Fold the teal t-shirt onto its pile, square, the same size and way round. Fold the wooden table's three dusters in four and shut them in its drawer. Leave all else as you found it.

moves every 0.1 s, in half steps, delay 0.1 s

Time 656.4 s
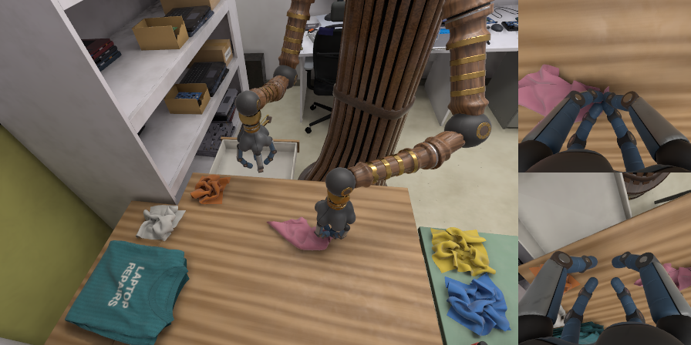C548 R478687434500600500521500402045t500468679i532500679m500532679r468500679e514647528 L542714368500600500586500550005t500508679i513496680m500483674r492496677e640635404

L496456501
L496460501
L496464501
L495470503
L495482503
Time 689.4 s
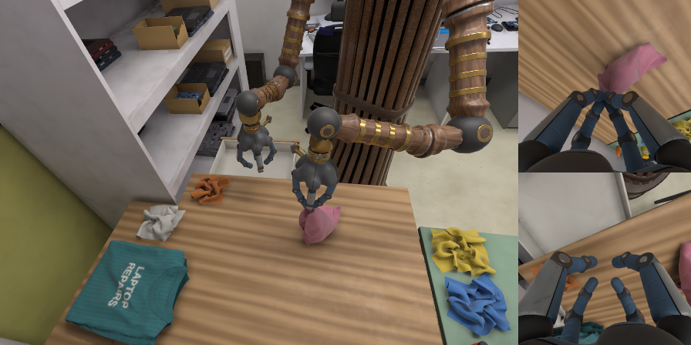C548 R478687434500600500521500402045t500468679i532500679m500532679r468500679e514647528 L522670371489598483528519594003t500510680i513499681m500487680r489501680e631627390

L507462509491530505500e523480481
L507462507491530505500e524478479
L505464507489530502500
L503462505489532502500
L503462505489532502500
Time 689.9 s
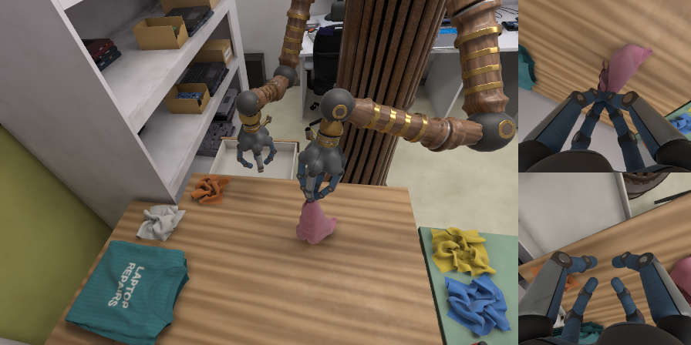C548 R478687434500600500521500402045t500468679i532500679m500532679r468500679e514647528 L524660372480595478553529579002t500510680i513499681m499487680r489501680e638622385

L501460504488530502500
L499458504486530498500
L495458503486530496500e500456462
L492456501485530495500
L491458503486528498500
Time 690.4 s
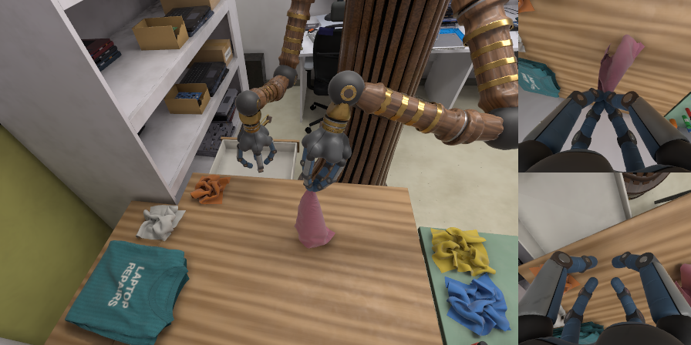C548 R478687434500600500521500402045t500468679i532500679m500532679r468500679e514647528 L524649372473593474574538556001t500509680i513499681m499489679r491499679e642613377

L495474503492518499500
L500490502
hold
Lr523501485
hold
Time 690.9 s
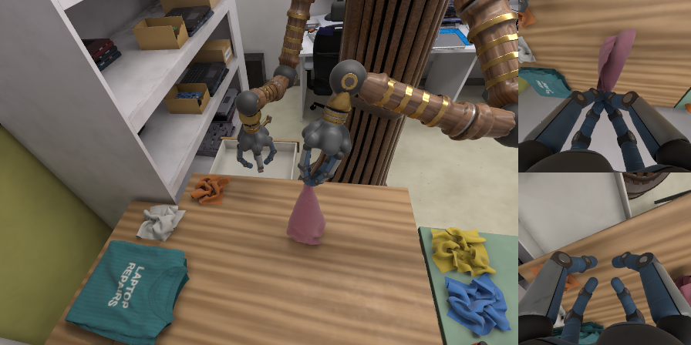C548 R478687434500600500521500402045t500468679i532500679m500532679r468500679e514647528 L522643372470591471581540542001t500509680i513499681m500489679r491499679e642607373

L500494502500502500500
L496476501494512499500
L490458500488524496500
L486452500485530495500
L484454499484530497500
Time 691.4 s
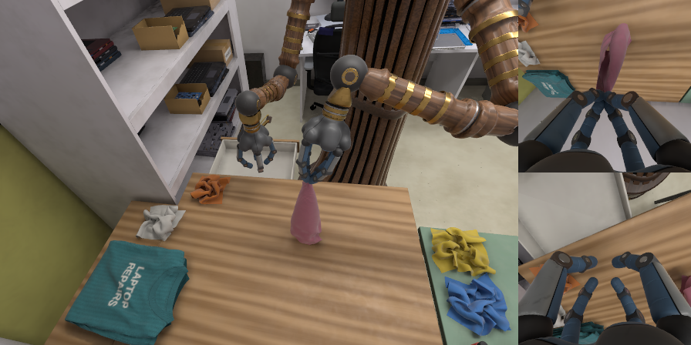C548 R478687434500600500521500402045t500468679i532500679m500532679r468500679e514647528 L521638371469590470585540533001t500509680i513499681m500489679r491499679e641603370

L486460500486530498500e495452471
L486464500486530496500
L486468502485530495500
L486472502484530497500
L486476502486530498500
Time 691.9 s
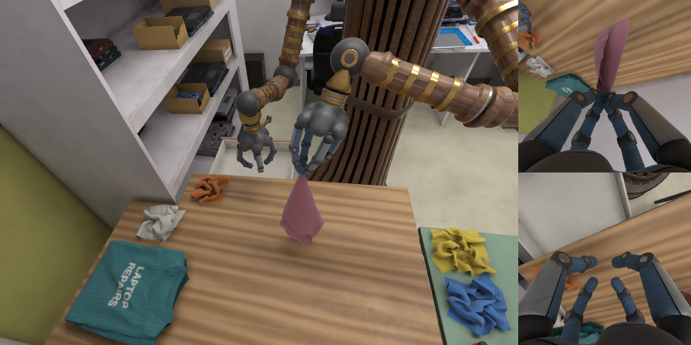C548 R478687434500600500521500402045t500468679i532500679m500532679r468500679e514647528 L517628370463587467592539501001t500509680i513500681m500489679r491499679e639590362

L488482502486530496500
L488488502485530495500
L488494502486528496500
L488496502487528494500
L487498504487528492500e492462485
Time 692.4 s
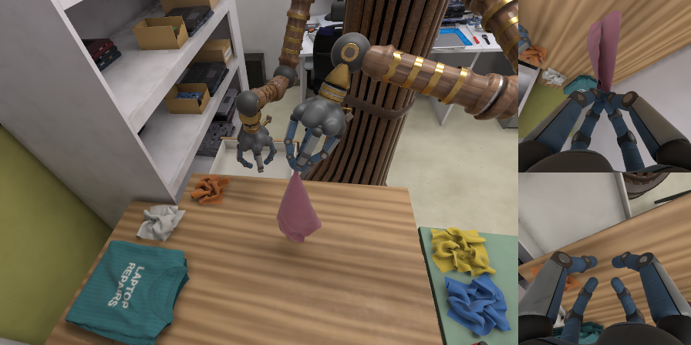C548 R478687434500600500521500402045t500468679i532500679m500532679r468500679e514647528 L513624370457584467589534470001t500509680i513500681m501489679r491499679e639582359

L489498504487526492500
L489498504487526492500
L487498504487526492500
L487498504487526492500
L489498504489524492500
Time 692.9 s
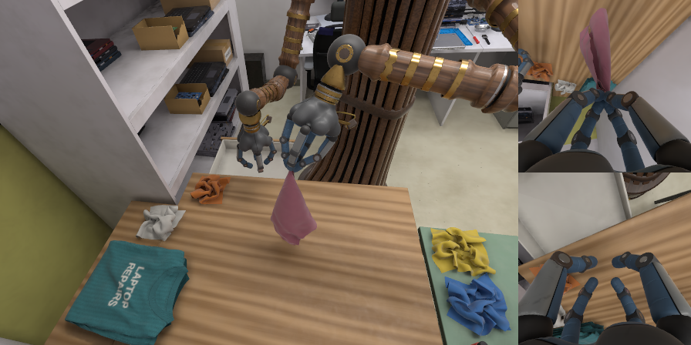C548 R478687434500600500521500402045t500468679i532500679m500532679r468500679e514647528 L509624370455583468580522444001t500509680i513500681m501489679r491499679e637573355

L489496504489524492500
L489496506489524492500
L489498504489524492500
L489498504489522492500
L489498504489522492500
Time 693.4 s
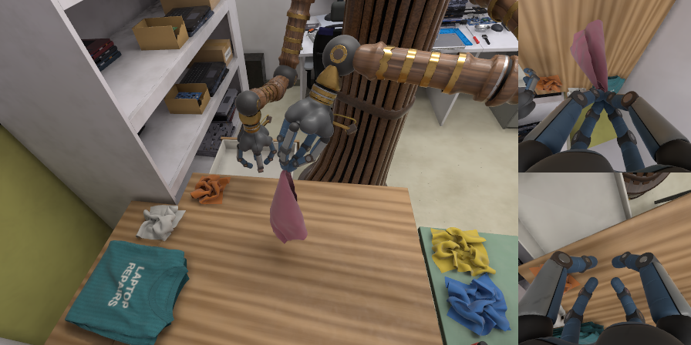C548 R478687434500600500521500402045t500468679i532500679m500532679r468500679e514647528 L506624370454584470566509425001t500509680i513500681m501489679r491499679e634565353

L489498504489522492500
L491498507489520492500
L491496507491520494500
L491498505491518494500
L491498503491518494500e485472495
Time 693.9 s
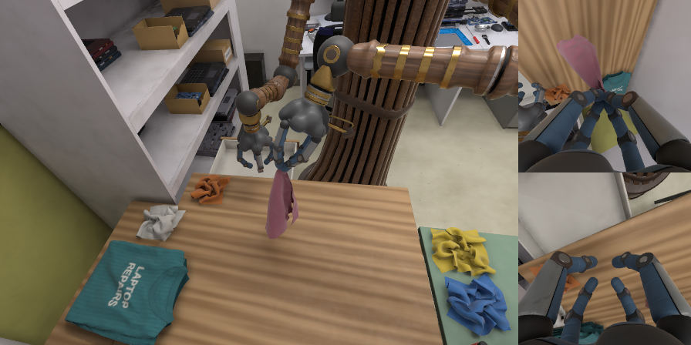C548 R478687434500600500521500402045t500468679i532500679m500532679r468500679e514647528 L503624371454584470549496413001t500509680i513500681m501489679r491499679e631558351

L491498505491518494500
L491498507493516495500
L493498505493514495500
L495498503494510497500
hold
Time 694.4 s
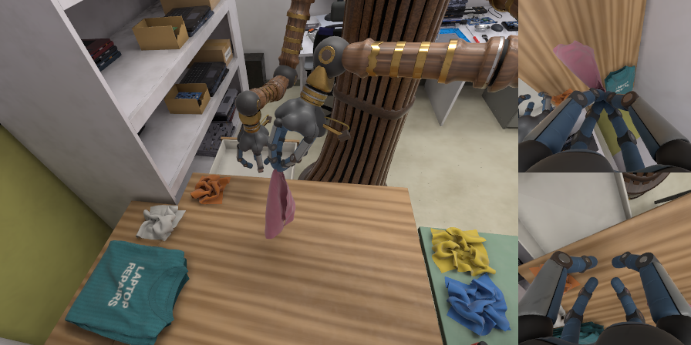C548 R478687434500600500521500402045t500468679i532500679m500532679r468500679e514647528 L500624371454584471535487407001t500509680i513500681m501489679r491499679e627552350

L501496504500500500500
hold
hold
hold
hold
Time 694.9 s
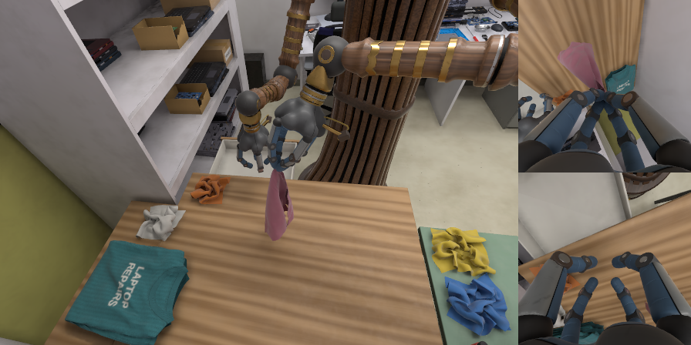C548 R478687434500600500521500402045t500468679i532500679m500532679r468500679e514647528 L500624371454584471533486407001t500509680i513500681m501489679r491499679e627552350

hold
hold
hold
hold
hold
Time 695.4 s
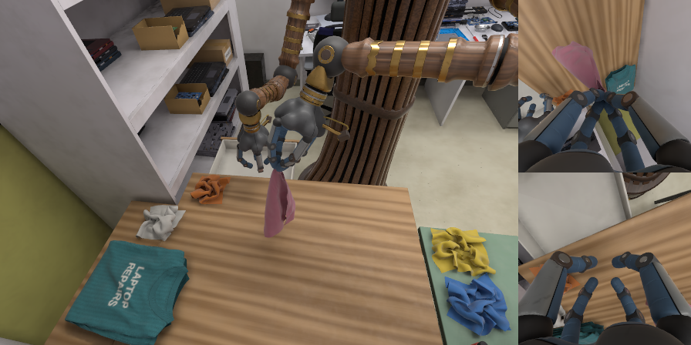C548 R478687434500600500521500402045t500468679i532500679m500532679r468500679e514647528 L500624371454584471533486407001t500509680i513500681m501489679r491499679e627552350

hold
hold
hold
hold
hold
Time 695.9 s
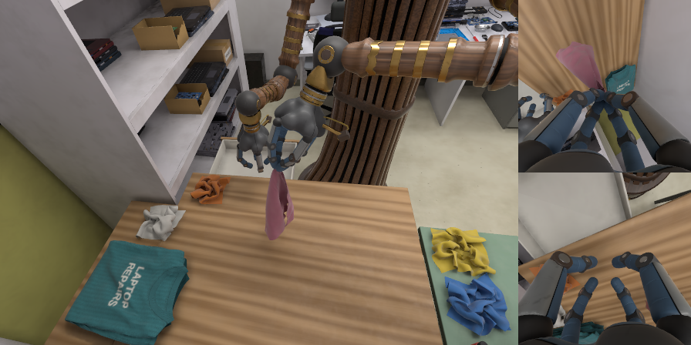C548 R478687434500600500521500402045t500468679i532500679m500532679r468500679e514647528 L500624371454584471533486407001t500509680i513500681m501489679r491499679e627552350

hold
hold
hold
hold
hold
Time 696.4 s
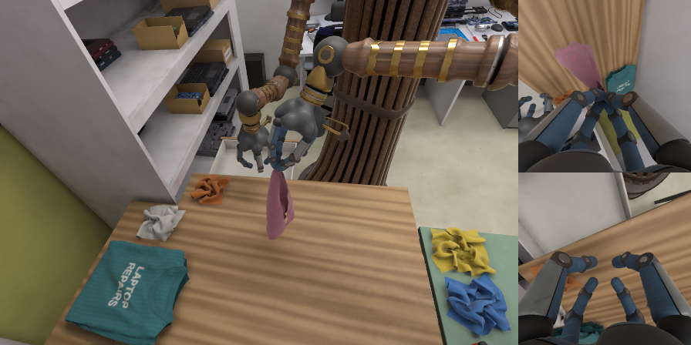C548 R478687434500600500521500402045t500468679i532500679m500532679r468500679e514647528 L500624371454584471533486407001t500509680i513500681m501489679r491499679e627552350

hold
hold
hold
hold
hold
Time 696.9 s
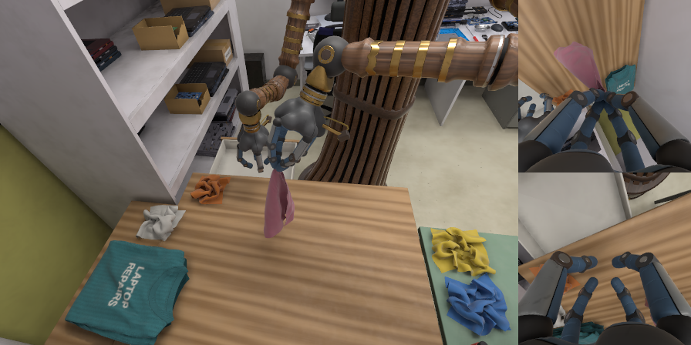C548 R478687434500600500521500402045t500468679i532500679m500532679r468500679e514647528 L500624371454584471533486407001t500509680i513500681m501489679r491499679e627552350

hold
hold
hold
hold
hold
